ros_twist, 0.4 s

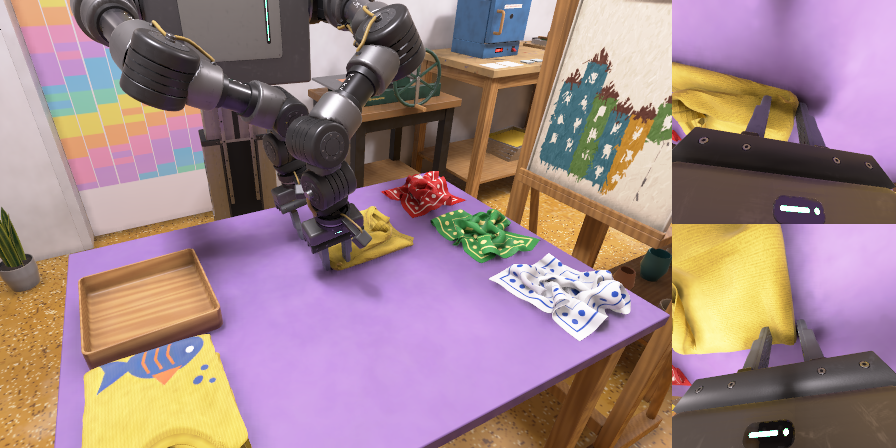R 371 91 818, 11 19 -98, 14 -97 -17, 36. L 501 109 818, -22 14 -96, 9 -98 -17, 35. Base. Camera 1167 -128 1335, -80 29 -52, 34 94 0

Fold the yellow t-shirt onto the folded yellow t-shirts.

right_twist: {linear: {x: -0.001, y: 0.009, z: -0.001}, angular: {x: -0.01, y: 0.00, z: 0.00}}
right_gripper: {position: 0.024}
left_twist: {linear: {x: -0.002, y: 0.008, z: -0.003}, angular: {x: 0.00, y: 0.00, z: 0.00}}
left_gripper: {position: 0.025}
cmd_vel: {linear: {x: 0.000, y: 0.000}, angular: {z: 0.000}}
